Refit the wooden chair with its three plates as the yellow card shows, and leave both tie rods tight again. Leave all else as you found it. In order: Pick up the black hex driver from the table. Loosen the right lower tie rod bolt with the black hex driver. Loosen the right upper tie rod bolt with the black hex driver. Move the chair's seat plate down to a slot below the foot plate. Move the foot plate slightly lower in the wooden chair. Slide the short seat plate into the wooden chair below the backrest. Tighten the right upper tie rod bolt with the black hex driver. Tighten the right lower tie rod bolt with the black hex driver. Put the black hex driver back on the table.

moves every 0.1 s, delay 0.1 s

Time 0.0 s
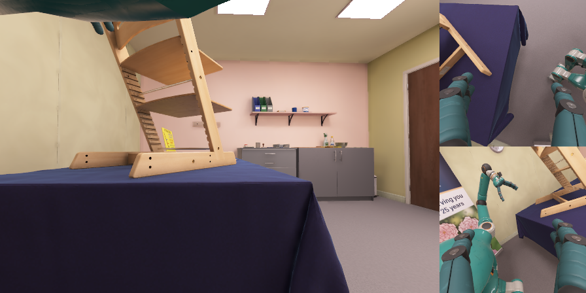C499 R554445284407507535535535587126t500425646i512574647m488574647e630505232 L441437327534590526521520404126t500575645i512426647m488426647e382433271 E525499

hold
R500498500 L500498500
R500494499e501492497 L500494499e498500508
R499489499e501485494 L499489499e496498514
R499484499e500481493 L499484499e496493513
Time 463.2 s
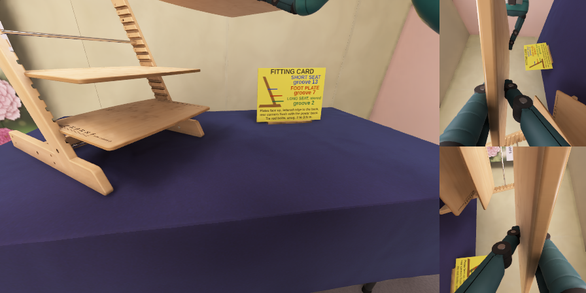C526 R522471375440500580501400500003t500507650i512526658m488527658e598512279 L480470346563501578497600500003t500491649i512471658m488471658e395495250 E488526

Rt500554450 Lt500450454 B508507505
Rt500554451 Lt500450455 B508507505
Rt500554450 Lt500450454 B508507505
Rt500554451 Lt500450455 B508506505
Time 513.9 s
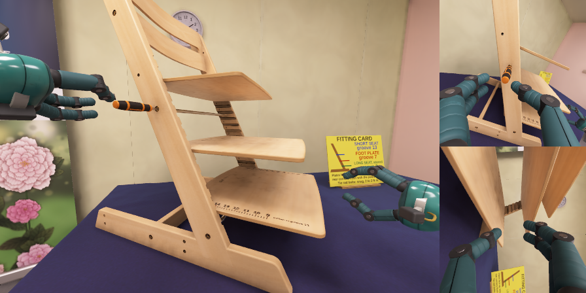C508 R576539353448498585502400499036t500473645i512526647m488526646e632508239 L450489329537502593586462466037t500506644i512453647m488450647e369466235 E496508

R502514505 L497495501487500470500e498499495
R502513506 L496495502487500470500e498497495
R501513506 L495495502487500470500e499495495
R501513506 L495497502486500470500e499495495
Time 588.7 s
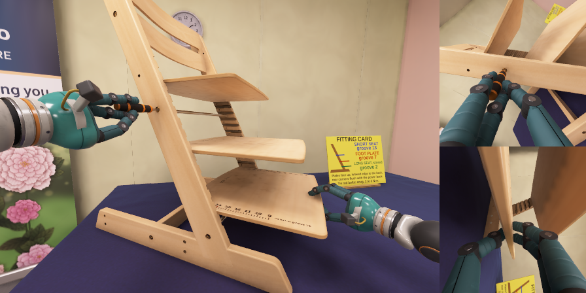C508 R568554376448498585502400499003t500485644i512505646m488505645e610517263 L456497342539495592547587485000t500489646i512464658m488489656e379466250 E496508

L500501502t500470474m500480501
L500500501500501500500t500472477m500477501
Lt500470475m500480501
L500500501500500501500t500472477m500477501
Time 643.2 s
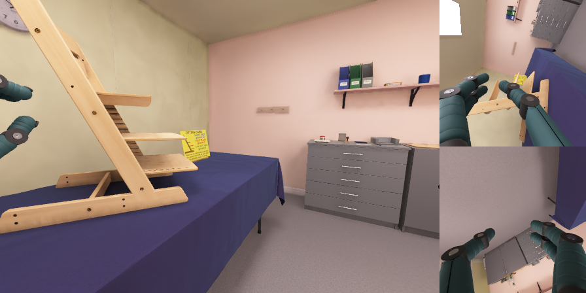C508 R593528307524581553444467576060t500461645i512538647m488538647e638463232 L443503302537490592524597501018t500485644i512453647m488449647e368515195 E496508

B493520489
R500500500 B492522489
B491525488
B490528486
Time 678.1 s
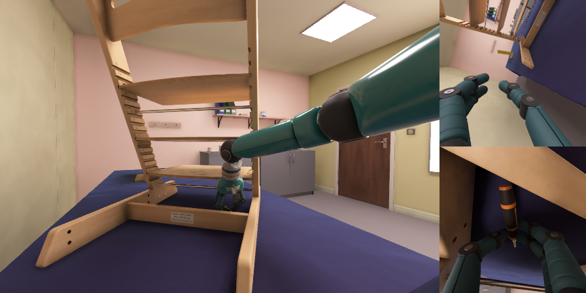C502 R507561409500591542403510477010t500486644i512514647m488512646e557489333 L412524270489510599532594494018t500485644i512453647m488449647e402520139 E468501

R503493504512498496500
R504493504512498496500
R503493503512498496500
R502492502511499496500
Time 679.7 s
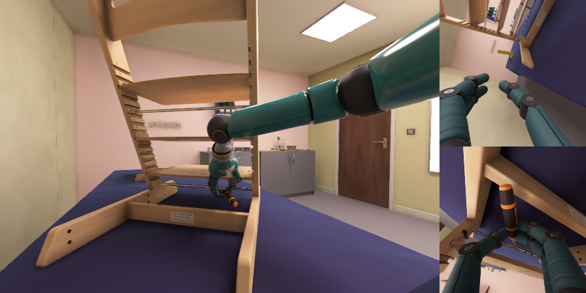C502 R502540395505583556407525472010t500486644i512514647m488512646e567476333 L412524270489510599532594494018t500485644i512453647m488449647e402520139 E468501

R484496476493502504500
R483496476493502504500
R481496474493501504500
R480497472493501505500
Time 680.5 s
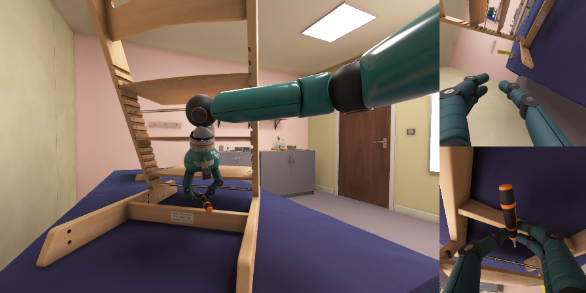C502 R486537372496592539404507474010t500486644i512514647m488512646e562475333 L412524270489510599532594494018t500485644i512453647m488449647e402520139 E468501

R494499492
hold
hold
R500504500499500501500
R500509499
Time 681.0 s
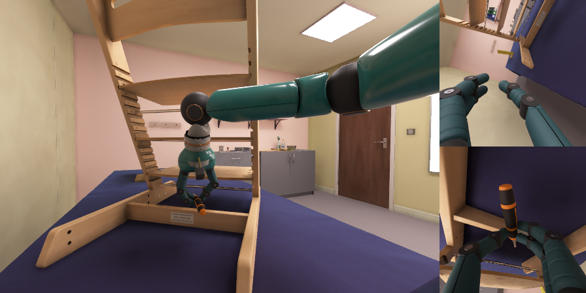C502 R484537368495593537404505474010t500486644i512514647m488512646e560476333 L412524270489511599532594493018t500485644i512453647m488449647e402520139 E468501

R500516499498500500500
R500523498497500500500
R499529497497500501500
R499532497497500501500
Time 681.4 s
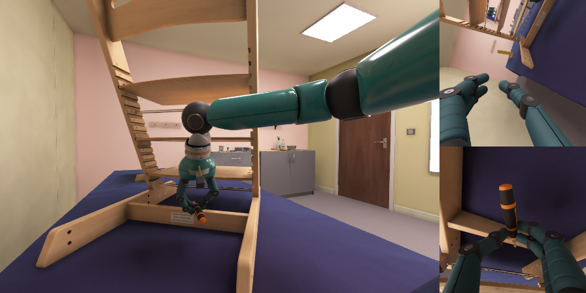C502 R484544368494594534403503474010t500486644i512514647m488512646e560479333 L412524270489511599532594493018t500485644i512453647m488449647e402520139 E468501

R500532497497500500500
R499530496497500501500
R499526497497500501500
R500521498
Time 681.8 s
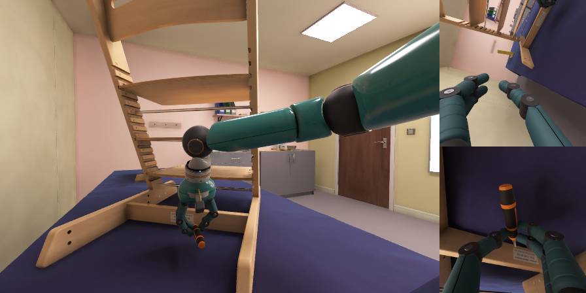C502 R483558366493595529403501474010t500486644i512514647m488512646e559486333 L412524270489511599532594493018t500485644i512453647m488449647e402520139 E468501

R500515499499500500500
R500509500
R500505500
R500504500
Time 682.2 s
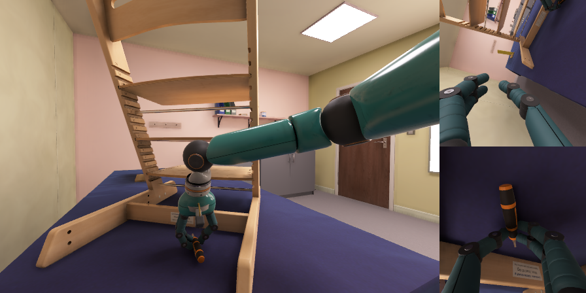C502 R483565366493596527403500474010t500486644i512514647m488512646e558490332 L412524270489511599532594493018t500485644i512453647m488449647e402520139 E468501

hold
hold
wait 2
R500500500
R500501500
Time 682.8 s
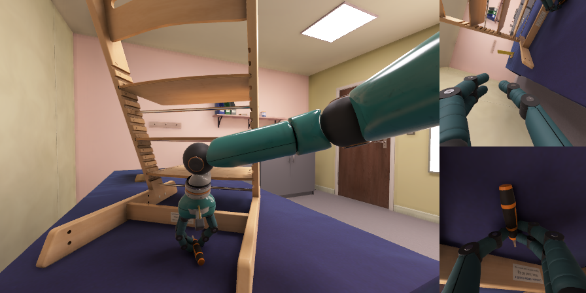C502 R483566366493596527403500474010t500486644i512514647m488512646e558491332 L412524270489510599532594493018t500485644i512453647m488449647e402520139 E468501

hold
hold
hold
R500501500e499497501
R500502500
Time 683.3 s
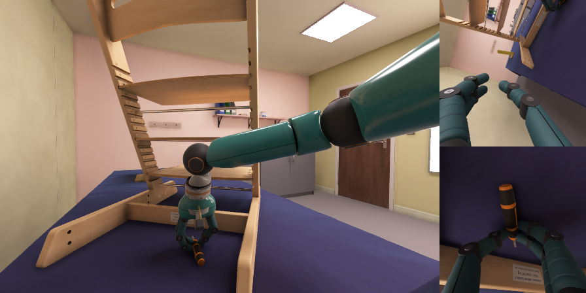C502 R483566366493596527403500474010t500486644i512514647m488512646e558491332 L412524270489510599532594493018t500485644i512453647m488449647e402520139 E468501

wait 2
Rt500526485i500475488m500478489
Rt500512494i500489495m500492496
Rt500494500i500506499m500508500
Rt500488502i500512500m500514501
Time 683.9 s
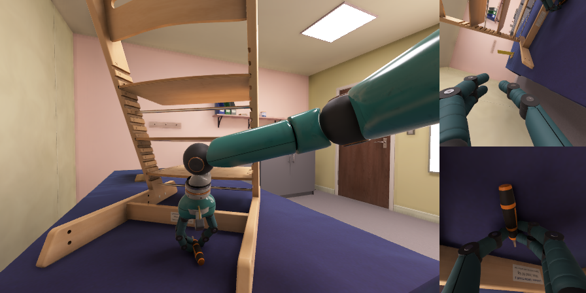C502 R483566366493596527403500474011t500485644i512514647m488512646e558490332 L412524270489510599532594494018t500485644i512453647m488449647e402520139 E468501

Rt500486502i500513500m500515501
R500501500i500513501m500510501
Rt500496500i500511501m500504500
Ri500509501
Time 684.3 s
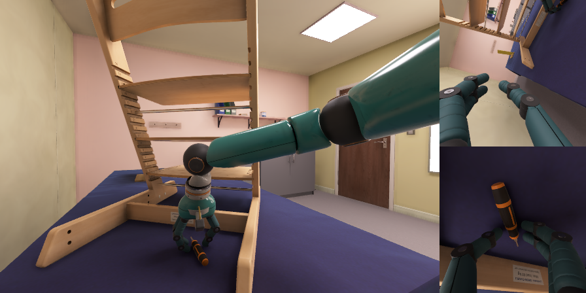C502 R483567366493596527403500474035t500473646i512523646m488526647e558490332 L412524270489510599532594494018t500485644i512453647m488449647e402520139 E468501

Rt500501500i500508501m500499500
Rt500501500i500508501
hold
Ri500506502
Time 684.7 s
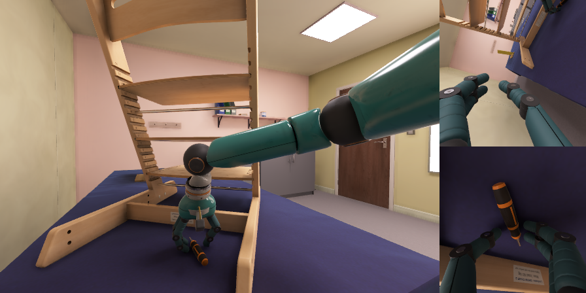C502 R483567366493596527403500474037t500472646i512527646m488526647e558490332 L412524270489510599532594493018t500485644i512453647m488449647e402520139 E468501

hold
Ri500503502
Ri500502502
hold
Ri500501501
R500502500499499499500i500501501
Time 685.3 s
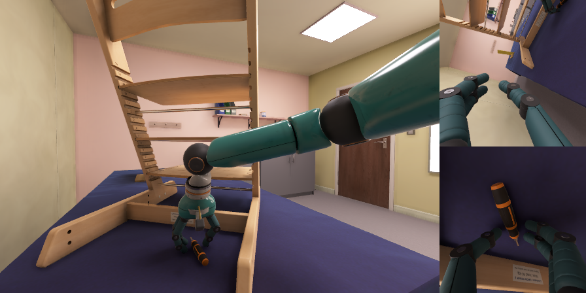C502 R483566366492596527403500474037t500473646i512528647m488526647e558490332 L412524270489510599532594494018t500485644i512453647m488449647e402520139 E468501

R501502501497498499500i500501501
R501502501495496498500i500500501
R500502501492494496500
R500503500490492495500i500499500
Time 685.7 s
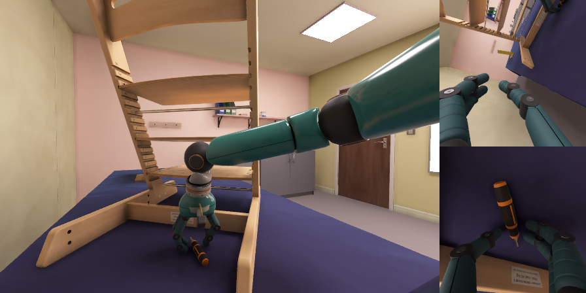C502 R483566366493597521405500470038t500473646i512529647m488526647e557490332 L412524270489510599532594494018t500485644i512453647m488449647e402520139 E468501

R500503500489491495500i500498500
R501502501489492495500
R501502501490493496500i500498500
R500501500493495497500
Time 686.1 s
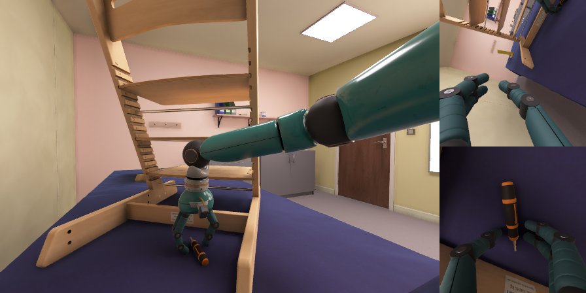C502 R483567366498600505409500459037t500473646i512528647m488526647e551490332 L412524270489511599532594493018t500485644i512453647m488449647e402520139 E468501

R500501500497497499500
Ri500498499
Ri500498499
R501501500500500499500
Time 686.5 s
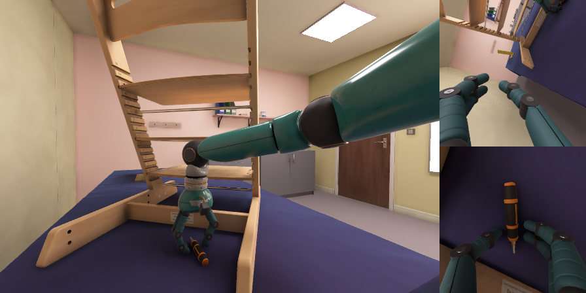C502 R483567366499600500410500455036t500473646i512526647m488526647e548491332 L412524270489510599532594494018t500485644i512453647m488449647e402520139 E468501

hold
R500500500t500505500i500495500m500495500
hold
Rt500506500m500494500
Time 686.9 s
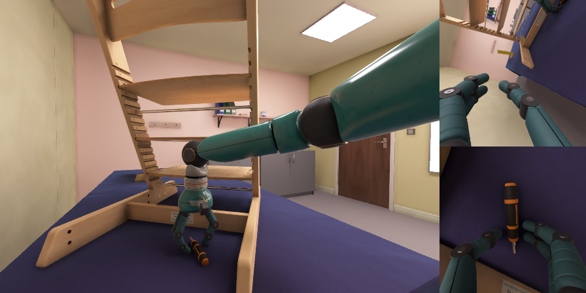C502 R483567366500600500410500456032t500475646i512523646m488525647e548491332 L412524270489510599532594494018t500485644i512453647m488449647e402520139 E468501

Rt500506500i500495500m500494500
Rt500505500i500495500m500494500
Rt500505500m500493499
Rt500505500i500495500m500493499
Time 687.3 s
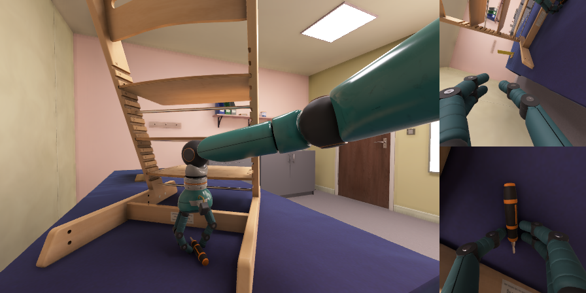C502 R483567366500600500411500455021t500481646i512518646m488522648e548491332 L412524270489510599532594494018t500485644i512453647m488449647e402520139 E468501

Rt500505500i500495500m500492499
Rt500506500i500499500m500494500
Rt500500499m500495500
Rt500514494i500489496m500490496
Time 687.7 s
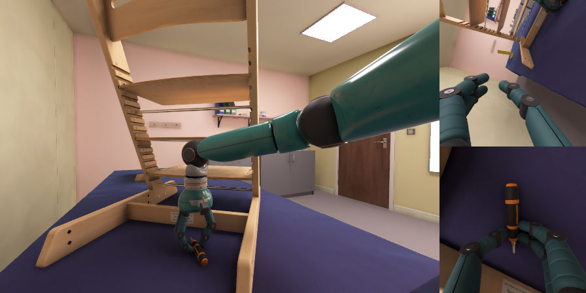C502 R483567366500600500410500456015t500484647i512517647m488515647e548491332 L412524270489510599532594494018t500485644i512453647m488449647e402520139 E468501

Rt500526486i500478491m500480491
Rt500535479i500471486m500473486
hold
hold
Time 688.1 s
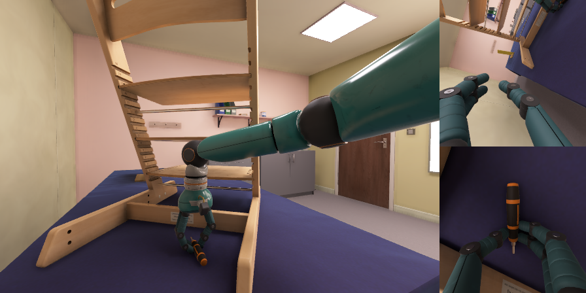C502 R483567366500600500410500456011t500487645i512516647m488514647e548491332 L412524270489510599532594494018t500485644i512453647m488449647e402520139 E468501

R500497500
R500494500
R500488500
R500483500
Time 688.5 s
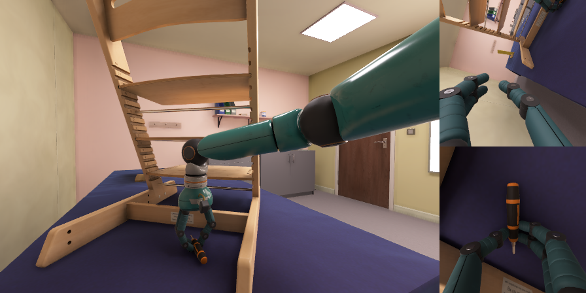C502 R483565366500600500410500455011t500487645i512516647m488514647e548490332 L412524270489510599532594494018t500485644i512453647m488449647e402520139 E468501

R500477499
R499472499
R499467498
R499465497e504480502
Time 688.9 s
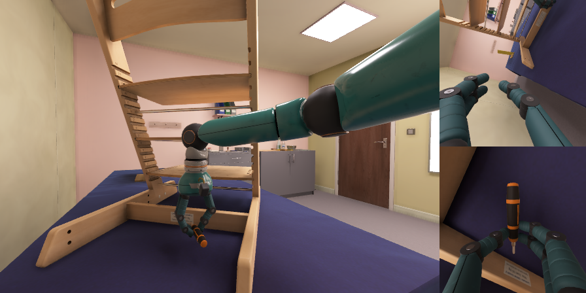C502 R483554365500600500410500456011t500487645i512516647m488514647e550486333 L412524270489510599532594494018t500485644i512453647m488449647e402520139 E468501

R499462497e503478502
R499461496499500500500
R499464496
R500470497
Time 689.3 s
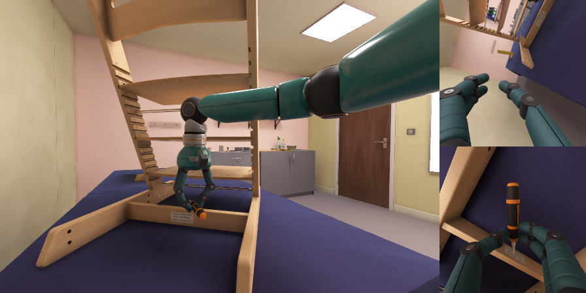C502 R483538364500600500410500456011t500487645i512516647m488514647e551477334 L412524270489510599532594494018t500485644i512453647m488449647e402520139 E468501

R500479498
R500487499
R500494500
R500498500
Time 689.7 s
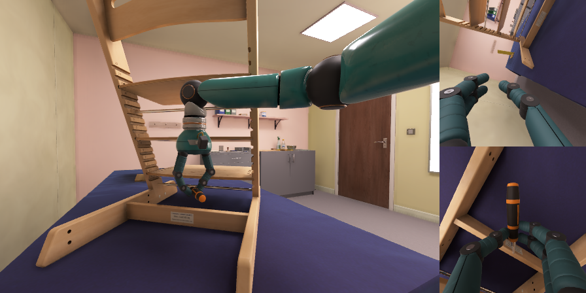C502 R483530363500600500410500455011t500487645i512516647m488514647e552473334 L412524270489510599532594494018t500485644i512453647m488449647e402520139 E468501

hold
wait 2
B494497500
B485491500
B474484500
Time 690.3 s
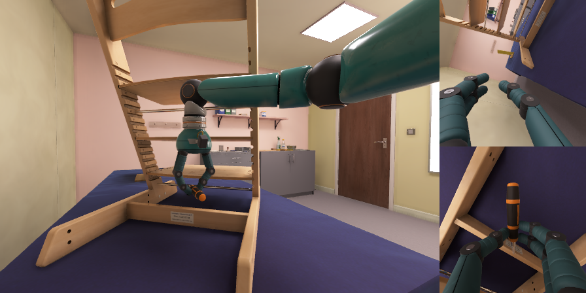C502 R483530363500600500410500456011t500487645i512516647m488514647e552473333 L412524270489511599533594493018t500485644i512453647m488449647e403520139 E468501

B464479499
B456475499
B450471499
B447469499
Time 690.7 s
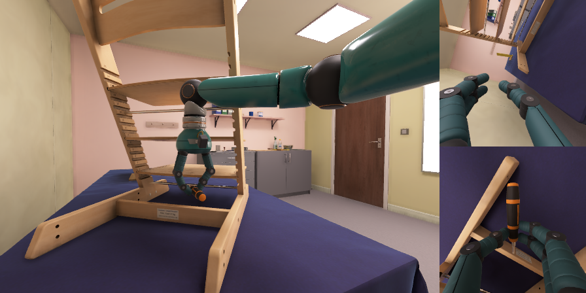C502 R483530363500600500410500456011t500487645i512516647m488514647e552473334 L412524270489511599532594493018t500485644i512453647m488449647e402520139 E468501

B445468499
B446468499
B448470499
B454473500
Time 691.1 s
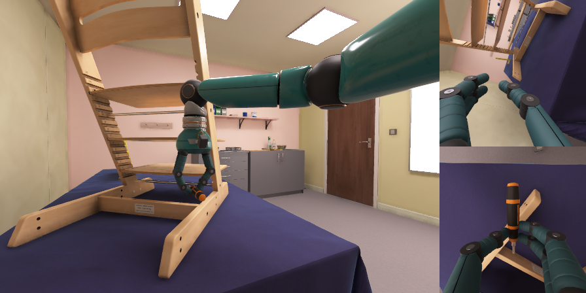C502 R483529363500600500410500456011t500487645i512516647m488514647e552473334 L412524270489510599532594494018t500485644i512453647m488449647e402520139 E468501

B461477500
B469482499
B479488499
B489494500
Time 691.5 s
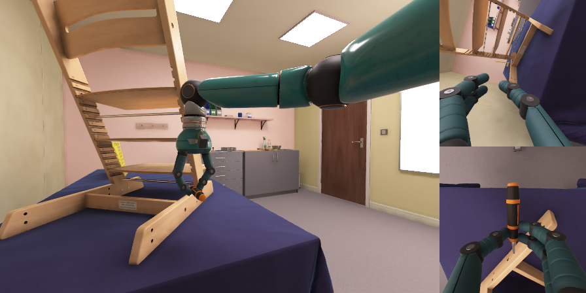C502 R483529363500600500410500455011t500487645i512516647m488514647e551473334 L412524270489510599532594494018t500485644i512453647m488449647e402520139 E468501

hold
B500497501
B499494502
B498490504
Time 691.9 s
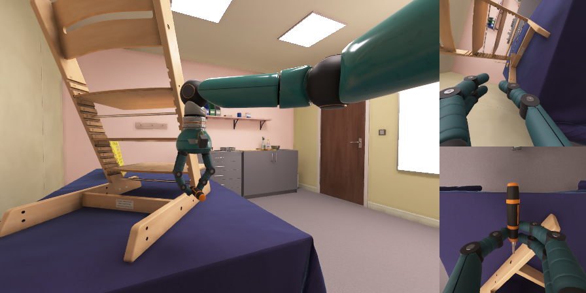C502 R483529363500600500410500455011t500487645i512516647m488514647e552473334 L412524270489510599533594494018t500485644i512453647m488449647e403520139 E468501

B496486505
B495483506
B495481507
B495478508
